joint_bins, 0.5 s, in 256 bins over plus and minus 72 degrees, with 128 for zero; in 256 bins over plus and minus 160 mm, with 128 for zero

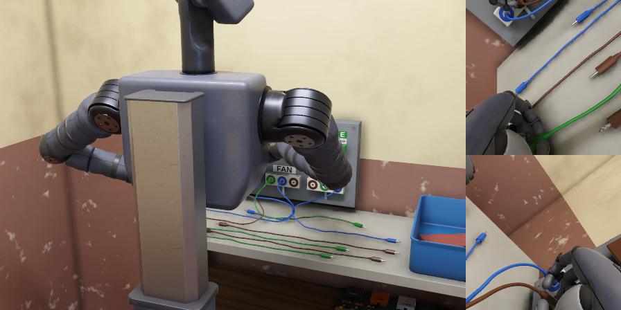R joints 51 7 -59 63 82 -41 -60, 614 116 87, 28 31 -91, 8 94 34, 7, tips 17 32 106, 18 62 108, 7 45 63, -10 43 56, -22 41 51. L joints 35 60 -82 124 3 -66 80, 402 228 -5, 3 9 -100, -100 5 -3, 0, tips 17 -36 104, 19 -57 106, 6 -44 72, -10 -40 64, -21 -39 57. Torso joints 760. Base. Camera -971 -456 673, 90 34 -28, 35 -94 -2

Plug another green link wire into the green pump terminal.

128 128 128 129 128 128 127 15 128 128 129 127 127 128 128 127 135 128 126 132 128 126 133 128 128 128 128 128 128 128 0 128 127 129 128 130 127 128 128 124 127 128 124 128 128 125 128 128 128 128
